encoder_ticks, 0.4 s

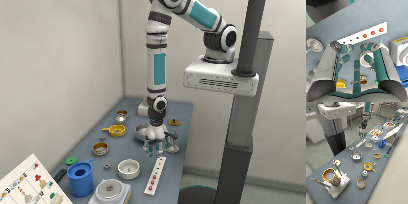R joints -56 55 126 8 -1 25, 251 286 136, 0 0 -100, 92 39 0, 39, tips 0 -28 147, 26 -9 147, 16 22 147, -16 22 147, -27 -9 146. Torso joints 918. Base. Camera -40 1046 749, 34 -85 -41, -92 -38 1
1408,2679,3480,2143,2033,2334,39,0,-28,147,26,-9,147,16,22,147,-16,22,147,-27,-9,146,918,0,0,2048

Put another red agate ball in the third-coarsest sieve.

1357,2797,3362,2112,2029,2407,39,0,-28,147,26,-9,147,16,23,147,-17,22,147,-26,-9,147,919,0,0,2048
